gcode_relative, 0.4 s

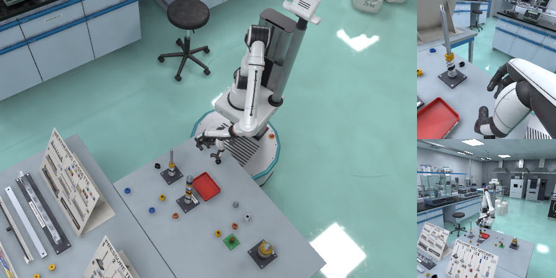R 519 86 88, 41 1 -91, 6 -100 2, 26, tips 24 33 154, 24 100 156, 9 62 105, -14 58 94, -30 56 84. Base. Camera 1403 615 1805, -47 -28 -84, -61 79 8

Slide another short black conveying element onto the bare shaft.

G91 G1 X-53.4 Y42.0 Z-29.4 A0.4 B0.6 C-2.4 S26.3
